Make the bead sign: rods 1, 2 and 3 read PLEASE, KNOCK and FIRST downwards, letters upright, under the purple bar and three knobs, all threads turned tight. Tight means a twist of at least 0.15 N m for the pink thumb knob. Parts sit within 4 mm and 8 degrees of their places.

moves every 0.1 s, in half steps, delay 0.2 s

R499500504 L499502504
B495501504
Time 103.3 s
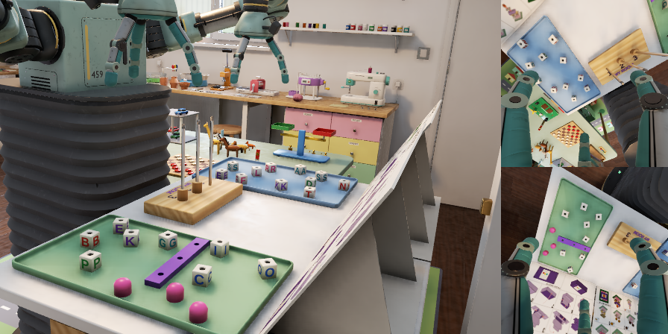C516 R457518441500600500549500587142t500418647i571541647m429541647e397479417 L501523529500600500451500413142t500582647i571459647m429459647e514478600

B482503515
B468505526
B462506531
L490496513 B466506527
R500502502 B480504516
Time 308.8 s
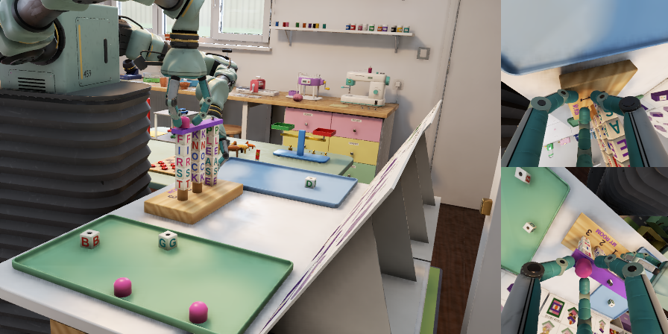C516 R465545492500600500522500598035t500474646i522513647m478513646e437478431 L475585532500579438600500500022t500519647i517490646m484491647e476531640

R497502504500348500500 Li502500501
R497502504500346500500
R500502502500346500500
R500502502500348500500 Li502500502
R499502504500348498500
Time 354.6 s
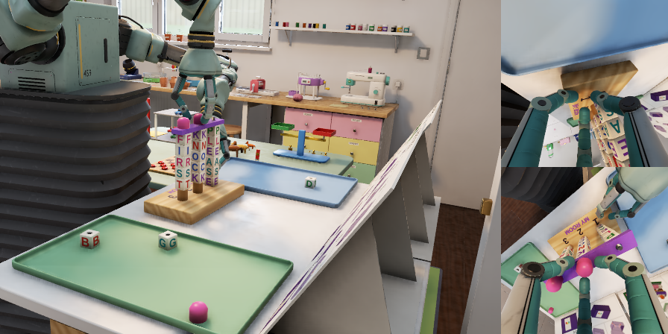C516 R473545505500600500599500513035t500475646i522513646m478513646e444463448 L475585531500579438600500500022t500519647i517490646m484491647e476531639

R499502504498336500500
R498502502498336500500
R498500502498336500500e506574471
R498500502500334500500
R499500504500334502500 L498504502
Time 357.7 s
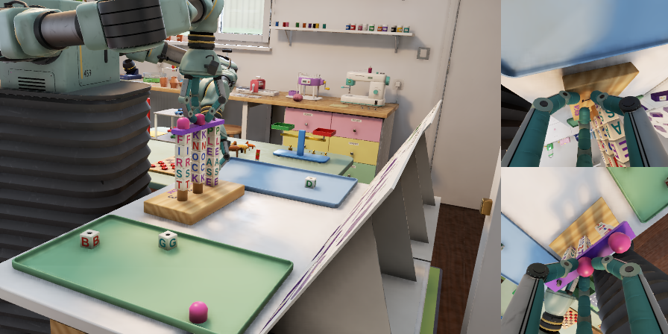C516 R473545505500600500401500513021t500481645i518510645m485508645e452495442 L475586531500579438600500500020t500519647i514491646m484491647e476531639

R497500504500640500500m517491490
R499500504500640500500i481490489 Li520495505
R497500504500640500500t500517491i479488487m520490487
R497500504500640500500t500520490i476486485m523489485 Li521495505
R497500504500638500500t500521489i475486484m524488484e477454493
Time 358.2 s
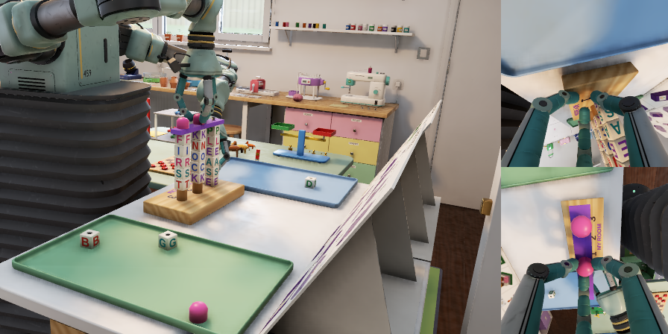C516 R473545505500600499453501588020t500481645i517510645m485507645e450483442 L475586531500579438600500500021t500519647i515491646m484491647e476531639

R499500504500638498500e481466493
R499500504500640498500 Li521495505
R499500504500638498500
R499500506502626498500 Li521495505
R499500506502612498500
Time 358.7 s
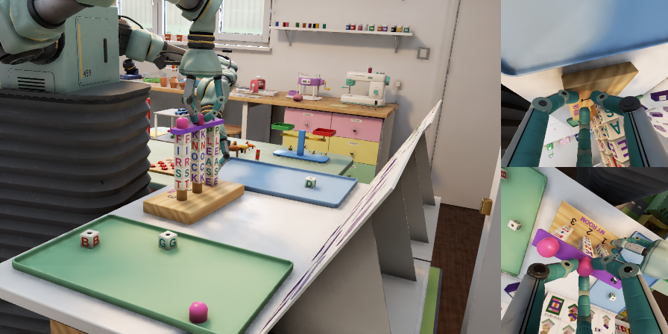C516 R473545504500600499552501585020t500482645i517509645m486507645e447474444 L475585531500579438600500500021t500519647i516491646m484491647e476531640

R499500508500602498500 Li521495505
R499500506500598500500
R501500506500596500500t500520489i474487483m522486484 Li522494505
R501502506500592500500
R501500506500576498500i473489483m521484485
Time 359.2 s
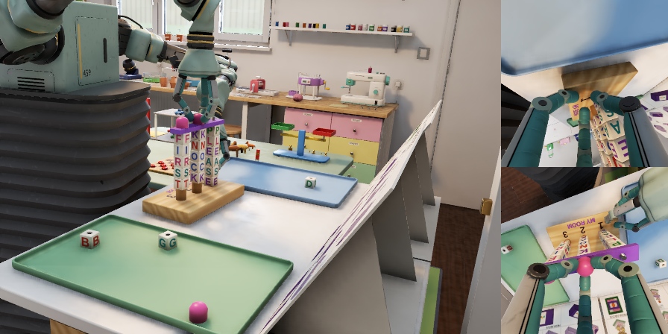C516 R472545504500600499597500524020t500482645i518508645m487509645e445464447 L475585531500579438600500500021t500519647i516491646m484491647e476531640

R499502504500500500500 L500502502
hold
Ri471491483m519483485
Li519494504
Li517494504
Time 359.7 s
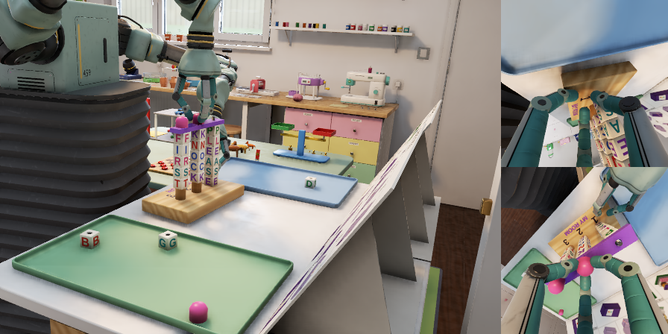C516 R472545504500600499600500493020t500482645i519507645m487509645e443461449 L475585531500579438600500500023t500519647i519491647m484491647e476531639

Li516494504
Li515494503
R500500502500504500500 Li514494503
R500500502498516500500 Li513494503
R500500502498524500500 Li512494503
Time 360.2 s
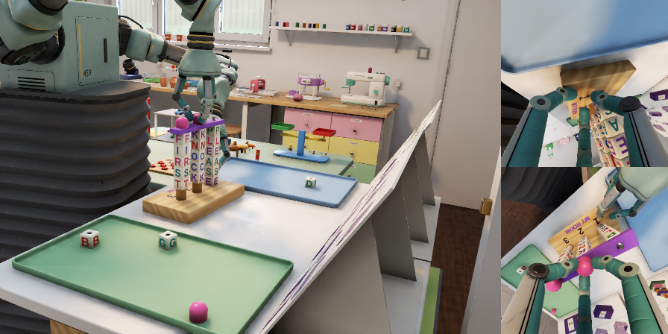C516 R472545505499600500600501499020t500482645i518509645m486508645e444461449 L475584531500579438600500500024t500519647i520491648m484491647e476530639

hold
R500500502500512498500 L497508504i511494503
Ri471491483m519483485 Li510494503
hold
Li509494503
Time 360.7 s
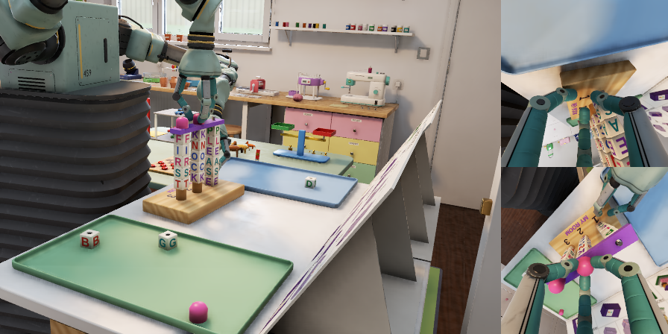C516 R472545505499600499599501489020t500482645i519507645m487509645e443460450 L476585531500579438600500500024t500519647i520490647m484491647e476530639

Li508494503
Rt500514493i480492490m513489491 Li508495503
R500500502500504500500t500503498i495499498m503497498 Li507495503
Rt500499500i501500500m499500500 Li507495503
Rt500498500i501501500m498501500 Li506495503
R499498504t500497500i502502500m497501500
R499490504t500497500i502503500m497502500 Li506496503
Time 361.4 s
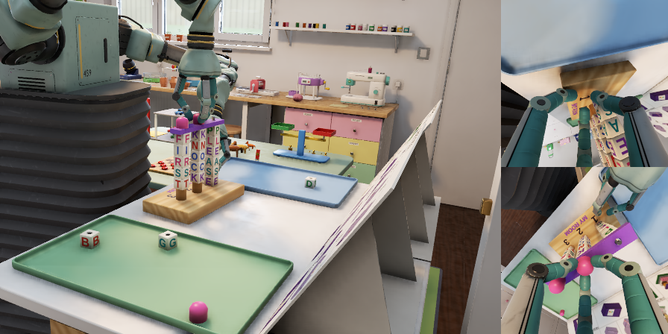C516 R472545504500600500599500488023t500480645i521507646m486509645e443460449 L476585532500579439600500500024t500519647i519490647m484491647e476530639

R500476502t500497500 Li506496502
R498454500t500499500i500501500m498501500 Li506497502
R500442484500498500500t500498500i500501500m496502500 Li505497502
R505450450i500502501m495502501
R511470411500496500500t500498501i500503501 Li505498502
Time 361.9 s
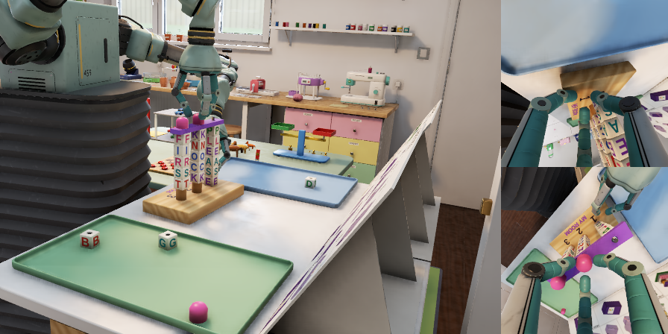C516 R473543504500600500599500487030t500476646i523510646m483511645e442458449 L475585532500579439600500500023t500519647i518489648m484491647e476530639

R513492381498494500500t500498501m497501501
R515506365498492500500
R516514361498490500500 Li505499501
R516518361500490500500
R514520361500490500500
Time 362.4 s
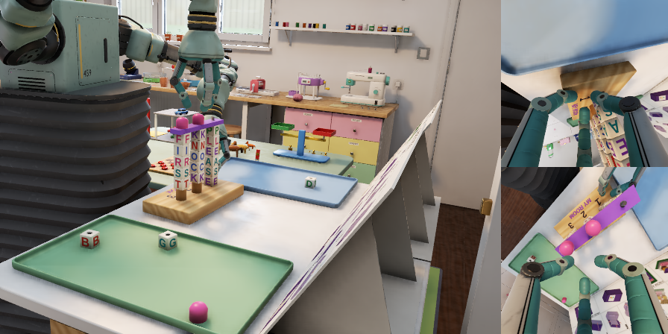C516 R475535488500600500600500490036t500473647i523513647m478513646e433459438 L475585532500579439600500500023t500519647i517489648m484491647e476531639

R516522361498492500500 Li505500501
R516526361498492500500m499500500
R516534363498490500500 Li504500501
R515546367498490500500
R515556369498490500500
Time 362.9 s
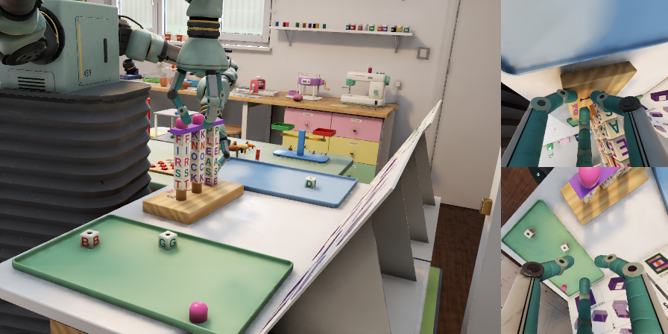C516 R478539462500600500600500496037t500473647i523513647m477513646e422469423 L475585531500579439600500500023t500519647i517489647m484491647e476531639

R514566375500492500500 Li504500502
R511572378498490500500
R511578380498490500500 Li504501502
R511582384498490500500 Li504501501
R513584385500492498500
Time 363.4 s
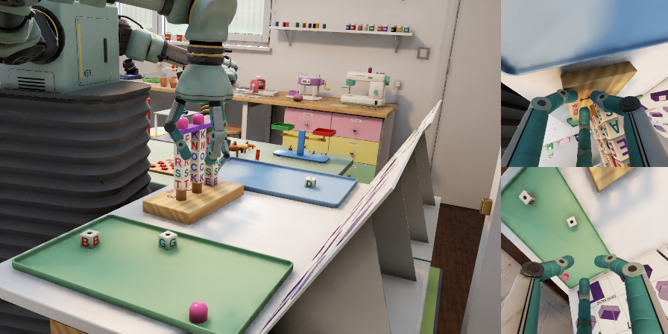C516 R482550434500600500600500503037t500473647i523513647m477513646e416482414 L475585531500579439600500500022t500519647i517490647m484491647e476531640

R513584385500492498500
R513584385498492498500
R512582387498490500500
R512582389498492500500
R511576398498494500500
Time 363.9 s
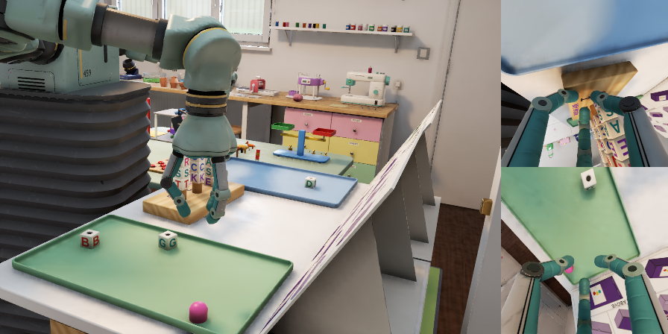C516 R485564412500600501600500509037t500473647i523513647m477513646e416494412 L475585531500579439600500500022t500519647i517491647m484491647e476531640

R508562418498496498500 Li503499501
R504544444
hold
R499510490
hold
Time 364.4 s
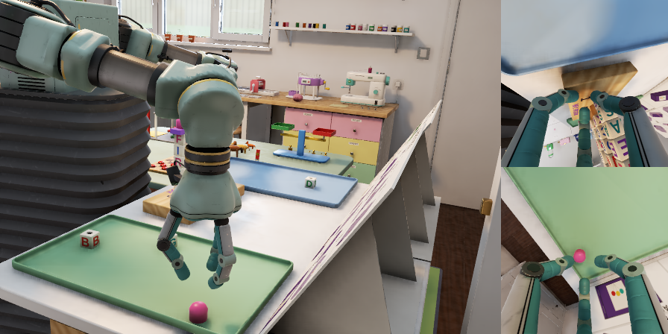C516 R488580391500600500599500513037t500473647i523513647m477513646e422505414 L475585531500579439600500500022t500519647i517491647m484491647e476531640

hold
hold
Li503498501
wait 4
R491512507
R489528506
R487546506500502502500
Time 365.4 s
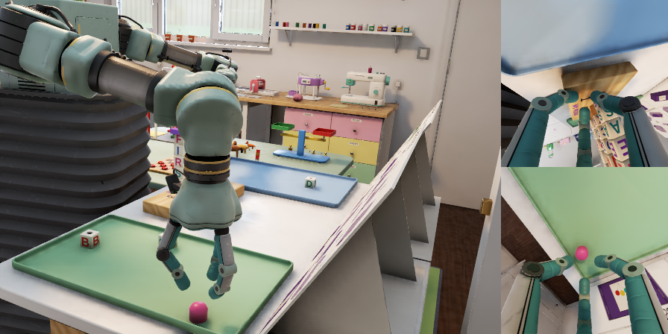C516 R488581389501600500599499514037t500473647i523513647m477513646e423506414 L475585531500579439600500500022t500519647i516490647m484491647e476531640

R489556505
R493550505e519532511
R495540505500500500500e515526510
R495524505
hold
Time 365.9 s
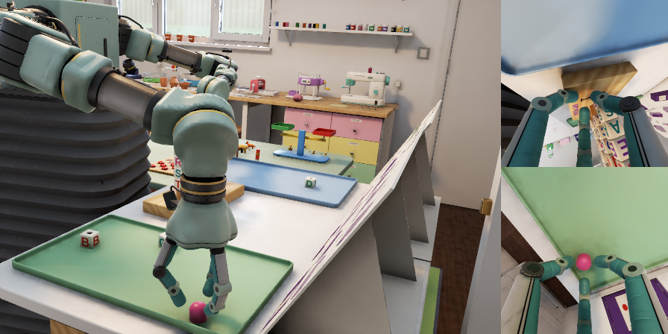C516 R487589389500600500599500513037t500473647i523513647m477513646e423510415 L475585531500579439600500500022t500519647i516490647m484491647e476531640

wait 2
Li503500501
hold
Rt500504500i496498500m503498500
Rt500505500i495497500m508495500
Rt500505500m504498500
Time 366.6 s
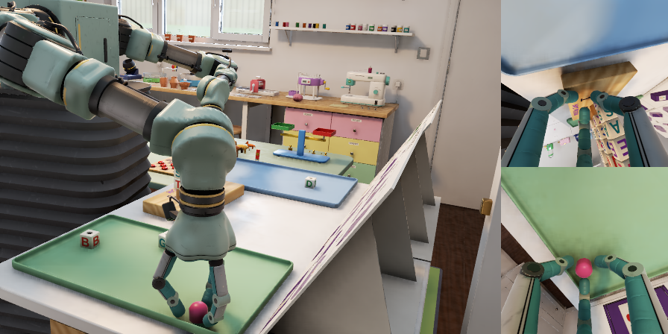C516 R486593389500600500599500513037t500473647i523513647m477513646e424511415 L475585531500579438600500500022t500519647i517490647m484491647e476531640

Rt500505500i495497500m504498500
Rt500501500i499499500m501500500
Rt500506497i492495496m508495496
Rt500511495i485492492m515491492
Rt500515493i481489489m519489489
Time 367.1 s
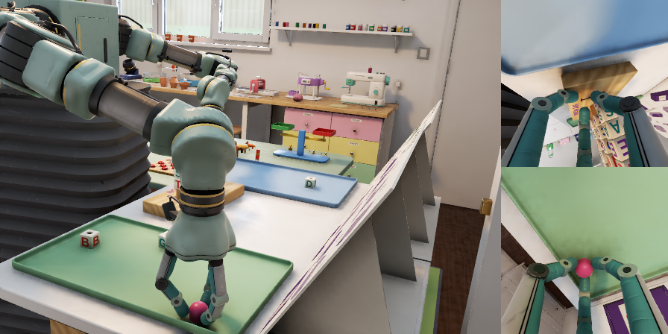C516 R486593389500600500599500513025t500479647i517510647m482511647e424511415 L475585531500579438600500500022t500519647i517490647m484491647e476531640

Ri482490490m518490491
Ri483490490
hold
hold
R497482506
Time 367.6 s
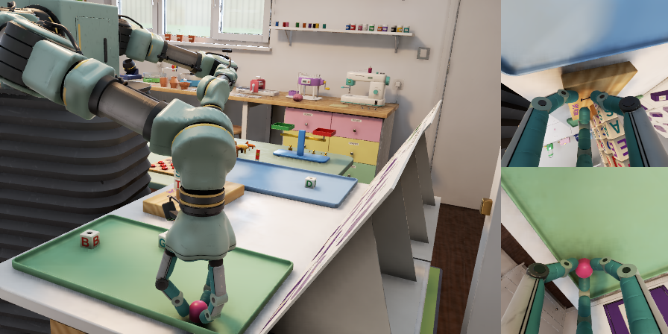C516 R486593389500600500599500513021t500481646i516509646m484509646e424511415 L475585531500579438600500500022t500519647i517490647m484491647e476531640

R497464510
R496436528500494500500
R495418552500484500500
R494416584500452500500
R493426604500420500500e472462486
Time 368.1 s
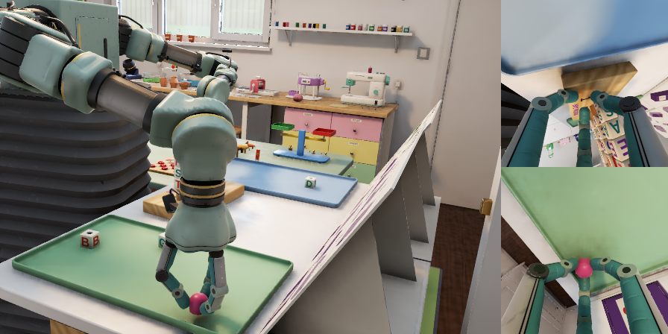C516 R486588390500600500599500513021t500481646i516509646m484509646e423508414 L475585531500579439600500500022t500519647i517490647m484491647e476531640

R492440614500390500500e477474489
R492450612500374502500e485484494
R493454608500366502500e490490497
R493456606500364500500e498490500
R493456606502364500500
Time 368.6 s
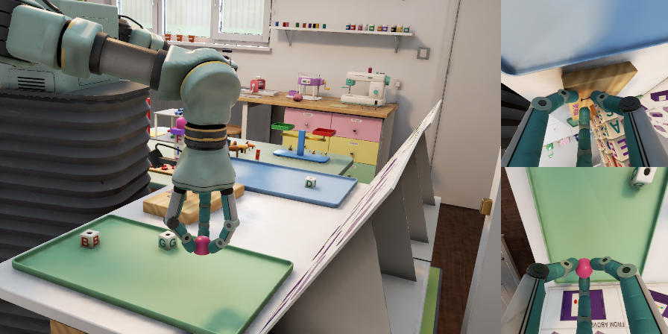C516 R485574408500600500579500561021t500481646i516509646m484509646e417500411 L475585531500579438600500500022t500519647i517491647m484491647e476531640

R493456606502364500500
R493454604500362500500
R493456604500362500500
R493456604500362502500
R493456604500364502500
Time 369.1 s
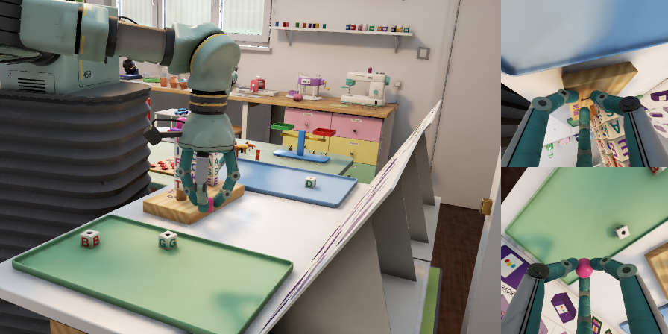C516 R484566426500600500507500600021t500481646i516509646m484509646e417498412 L475585531500579439600500500022t500519647i516491646m484491647e476531640

R493456604500364502500
R493456604500362500500
R491456604502362500500i484489491m517490490
R493456604502362500500
R493456606500364500500
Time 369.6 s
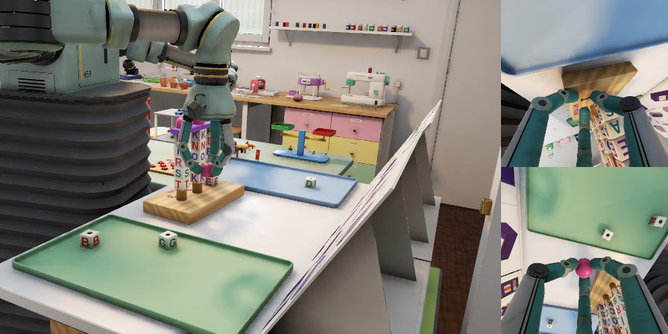C516 R483557448500600499418500557021t500481646i516509646m484509646e423497415 L475585531500579438600500500022t500519647i516491647m484491647e476531640

R493456604500364500500
R493456604500362500500 Li503499501
R493456604500362500500
R493456606500362500500
R493456606500364500500
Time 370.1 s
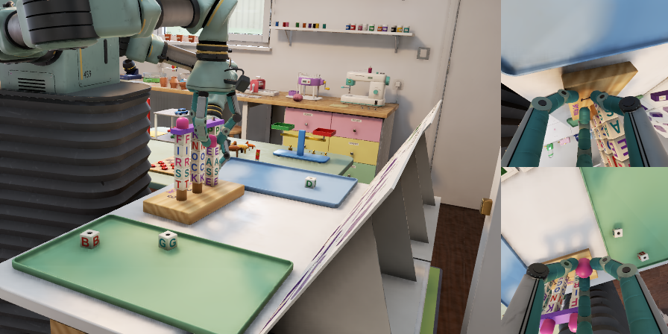C516 R482549467500600500403500477021t500481646i516508646m484509646e433496422 L475585531500579438600500500022t500519647i516491647m484491647e476531640

R493458606500364502500
R493462606500362502500 Li503498502
R492466610500362502500
R494470614502366500500
R492476624502384500500
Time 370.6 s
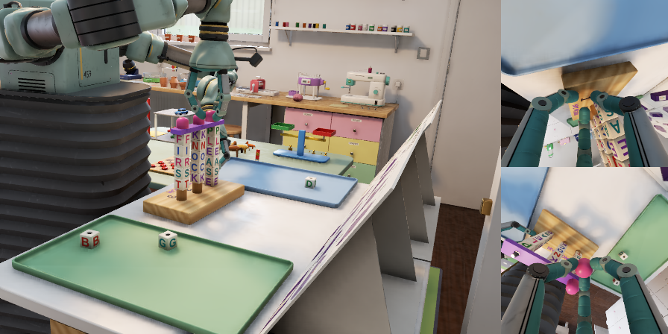C516 R481540487500600500461500408021t500481646i516508646m484509646e445495433 L475585531500579438600500500022t500519647i516491647m484491647e476531640

R492484628500408500500
R492498610500442500500 Li504499501
R494508582500470500500
R495512548
hold
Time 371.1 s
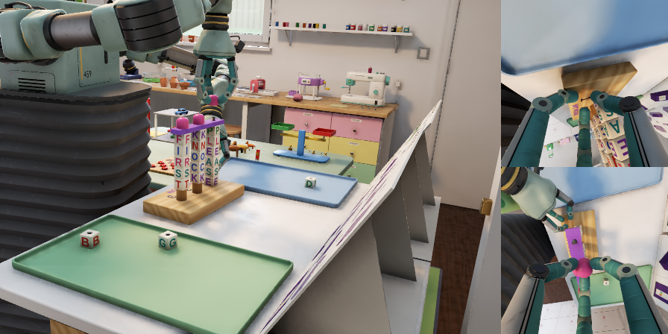C516 R480535510500600500540500408021t500481646i516508646m484509646e458496451 L475585531500579439600500500022t500519647i516490647m484491647e476531639

Li504499501
hold
hold
hold
hold
R500502502
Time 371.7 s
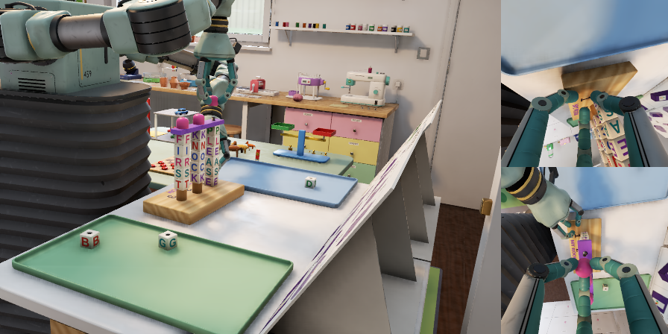C516 R479536517500600500547500412021t500481646i516508646m484509646e460497456 L475585531500579438600500500022t500519647i517490647m484491647e476531639

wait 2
R503516505
R505530507
R503540508i483490490m516489490
R501540506
R499532506 Li504499501
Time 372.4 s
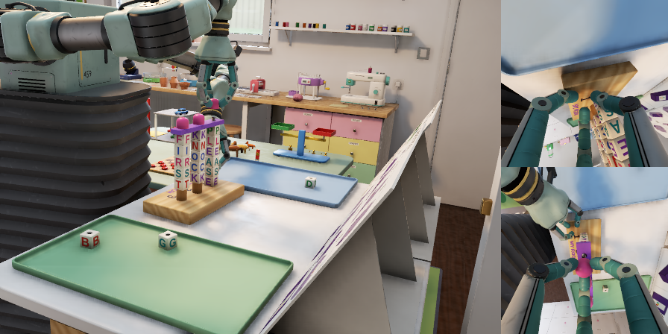C516 R480538518500600500547500412021t500481646i516508646m484509646e460499456 L475585531500579438600500500022t500519647i516490647m484491647e476531639

R499524504500502500500
R499516504500512500500
R500510502500524500500
R498508502500536500500
R500504502500544498500
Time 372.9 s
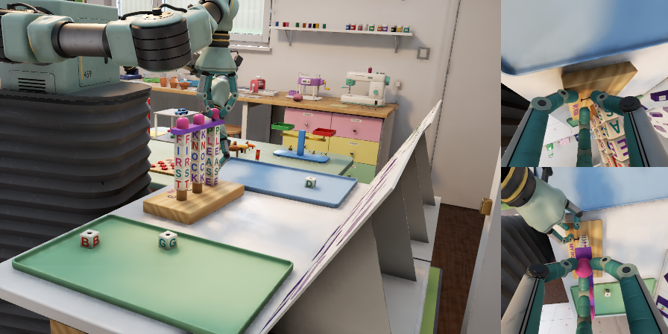C516 R480544518500600500544500410021t500481646i516508646m484508646e461504456 L475585531500579438600500500022t500519647i517490646m484491647e476531639

R500504502498548500500 Li503499501
R500504502498548500500
R500504502500536500500i484491491
hold
hold
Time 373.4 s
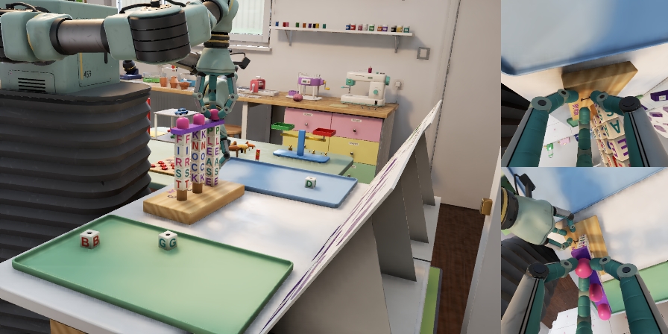C516 R480544518500600500517500401021t500481646i516508645m484508646e460501456 L475585531500579438600500500022t500519647i517491646m484491647e476531639

hold
hold
R498504502498544500500
R498504502498588500500
R497504504500626500500
